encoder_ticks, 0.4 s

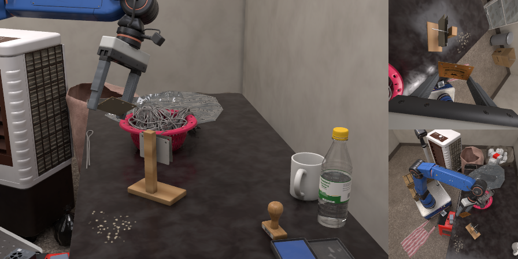R joints -29 18 74 -24 102 31, 888 151 195, -1 -47 -88, -7 -88 47, 87. Camera 1750 -671 564, -55 76 -34, 81 59 0
1713,2255,2887,1771,3209,2403,87

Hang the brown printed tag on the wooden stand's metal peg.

1675,2325,2786,1703,3208,2727,84
